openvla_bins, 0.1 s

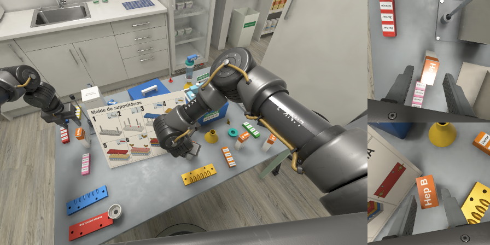R 27 110 737, 20 20 96, 91 33 -26, 39. L -517 11 763, -3 53 85, 96 -23 17, 47. Base. Head -6 52. Camera 770, 0 -61 -79

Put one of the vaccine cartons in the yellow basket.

128 128 129 127 128 128 83 128 128 128 128 128 128 108 128 128 128 128 128
